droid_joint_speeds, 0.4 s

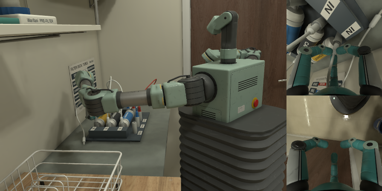R joints 102 68 -90 137 158 -127 101, 273 -311 141, -24 -5 -97, 93 25 -25, 33, tips 0 -24 133, 21 13 133, -21 12 132. L joints 81 50 -70 75 -124 105 105, 600 344 102, 16 -23 -96, -40 88 -27, 10, tips 0 14 132, 10 -7 133, -10 -7 132. Torso joints 368. Base. Camera -537 898 552, 76 -59 -27, -63 -77 -6

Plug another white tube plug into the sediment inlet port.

[0.00, -0.01, 0.00, -0.02, 0.00, 0.00, -0.01, 0.77, 0.000, 0.000, 0.000, 0.000, 0.000, 0.000, 0.000, 0.000, 0.000, -0.01, -0.02, -0.03, -0.01, -0.04, -0.01, 0.01, 1.00, 0.000, -0.003, -0.001, -0.003, 0.002, -0.003, 0.002, 0.002, -0.003, 0.000, 0.000, 0.000, 0.000]
